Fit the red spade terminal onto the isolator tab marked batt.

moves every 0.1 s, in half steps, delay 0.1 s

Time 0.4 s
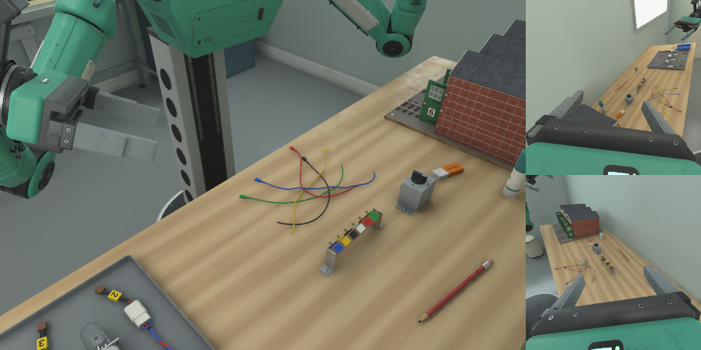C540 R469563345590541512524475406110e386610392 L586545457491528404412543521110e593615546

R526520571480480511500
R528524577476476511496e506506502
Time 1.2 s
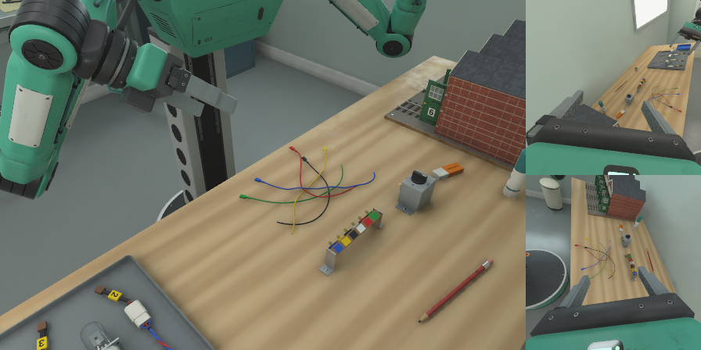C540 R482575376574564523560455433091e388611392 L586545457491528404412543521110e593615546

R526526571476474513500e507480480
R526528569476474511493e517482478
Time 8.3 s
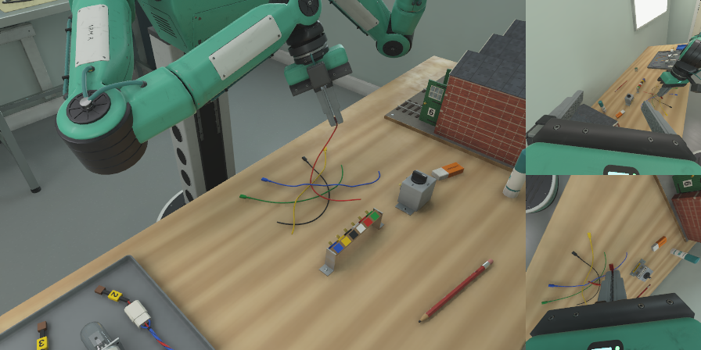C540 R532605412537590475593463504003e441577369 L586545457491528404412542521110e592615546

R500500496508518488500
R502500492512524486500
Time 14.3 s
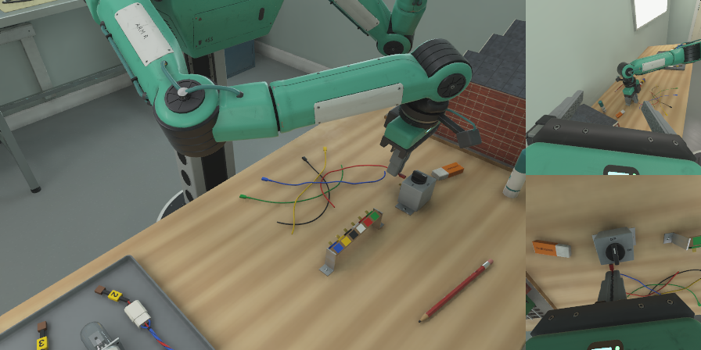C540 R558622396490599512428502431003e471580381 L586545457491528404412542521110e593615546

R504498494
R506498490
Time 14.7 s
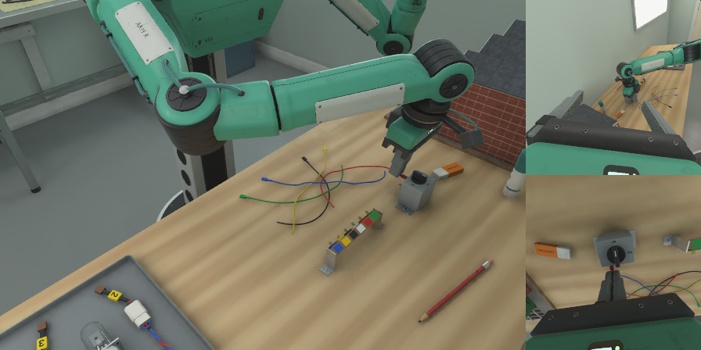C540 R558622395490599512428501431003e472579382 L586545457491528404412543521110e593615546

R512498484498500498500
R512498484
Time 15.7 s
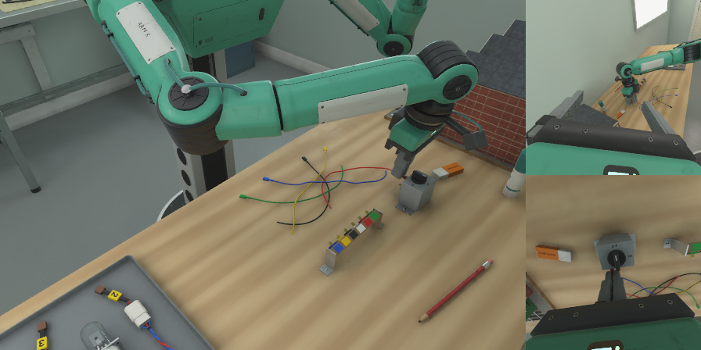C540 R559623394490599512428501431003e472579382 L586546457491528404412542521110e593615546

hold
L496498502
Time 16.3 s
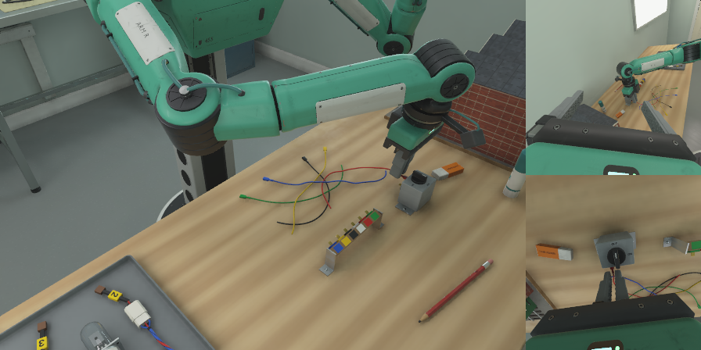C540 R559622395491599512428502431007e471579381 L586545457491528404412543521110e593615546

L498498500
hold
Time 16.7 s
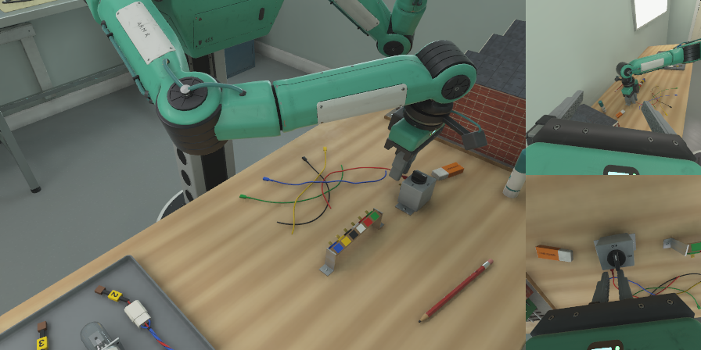C540 R559623394491599512428501431016e472579382 L586545457491528404412542521110e593615546

R492472506490500490508
R488460508484500484500 L496498500
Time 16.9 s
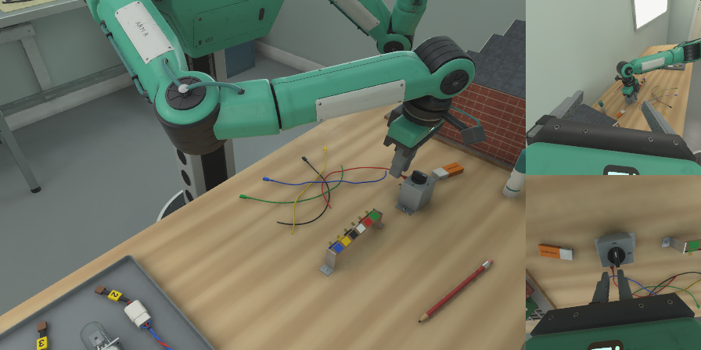C540 R559621395493599509428501431016e471579381 L586545457491528404412542521110e593615546

R486452512481500479532
R482448515477500477500
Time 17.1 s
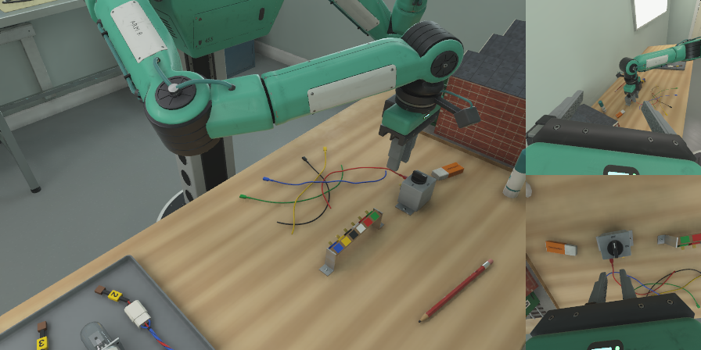C540 R558616396500600503428502431034e468577379 L586545457491528404412542521110e593615546

R479446519475500475522
R477442521475500475500
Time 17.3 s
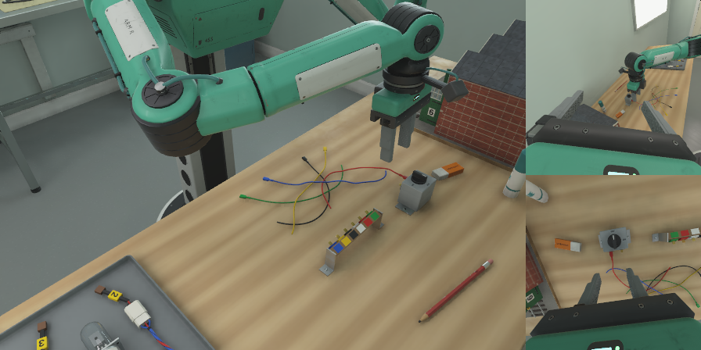C540 R557612397506600496428501431048e465576377 L586545457491528404412543521110e593615546

R475444523475500475503
R477450523477500477500
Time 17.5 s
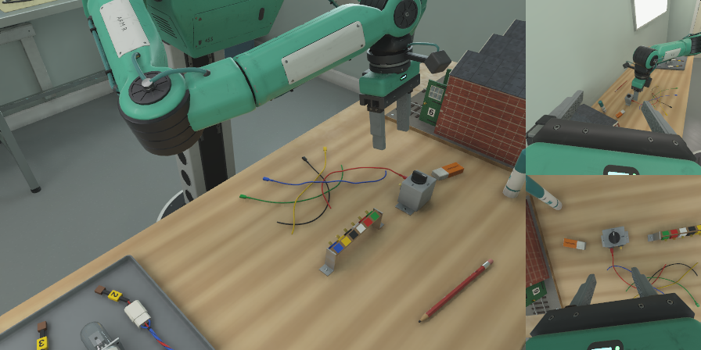C540 R554604400518597483428501431070e462574375 L586545457491528404412542521110e593615546

R479458519481500481500
R484466514486500488500
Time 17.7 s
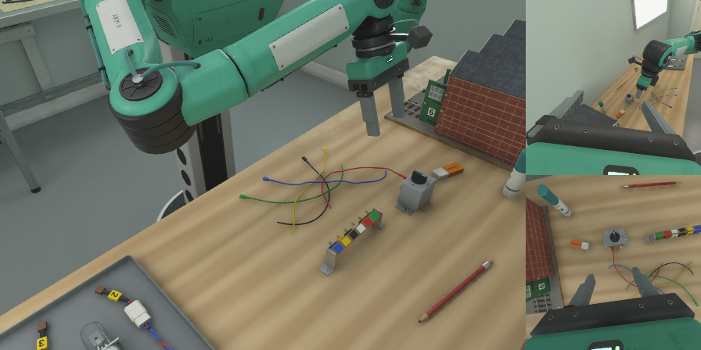C540 R552599402525593475428501430070e459572373 L586545457491528404412543521110e593615546

R488478508492500492500
R492490504496500496500
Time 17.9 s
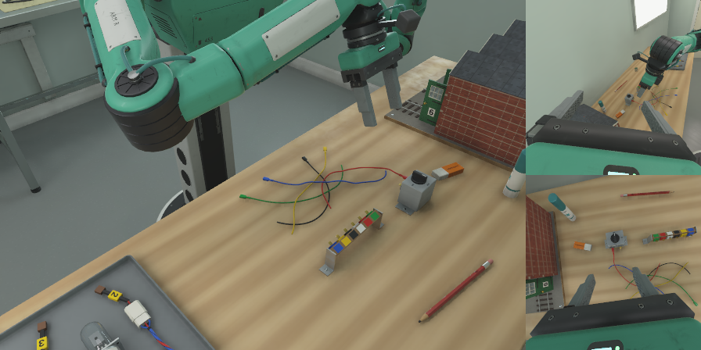C540 R551596404529591471428500430070e459570372 L586545457491528404412542521110e593615546

R496496502
hold
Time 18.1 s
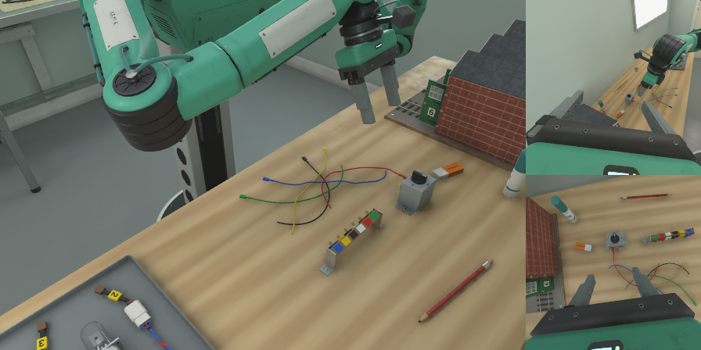C540 R550596404530590470428501430070e458570372 L586545457491528404412542521110e593615546

hold
hold
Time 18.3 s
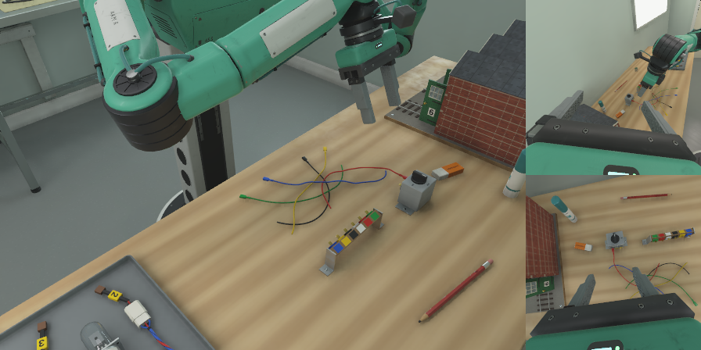C540 R550596404530590470428500430070e458570372 L586545457491528404412542521110e593615546

hold
hold
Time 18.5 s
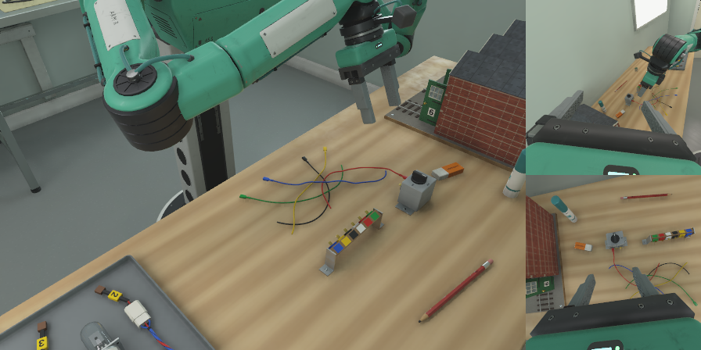C540 R550596404530590470428500430070e458570372 L586545457491528404412542521110e593615546

hold
hold
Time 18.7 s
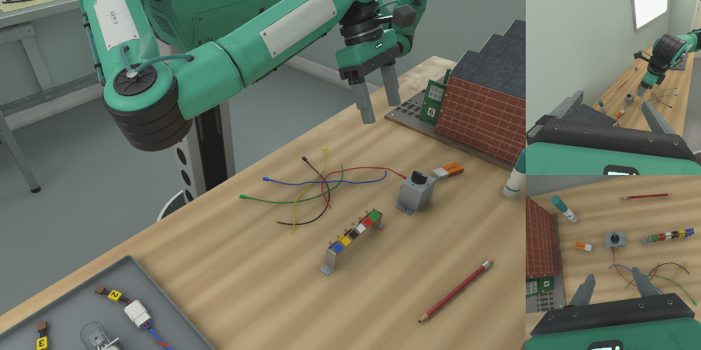C540 R550596404530590470428500430070e458570372 L586545457491528404412542521110e593615546

hold
hold
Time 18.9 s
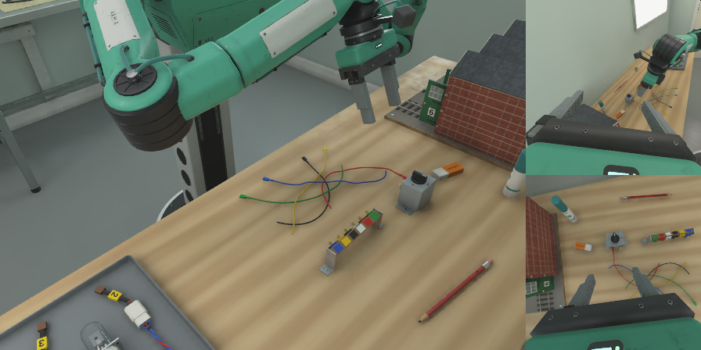C540 R550596404530590470428500430070e458570372 L586545457491528404412542521110e593615546

done
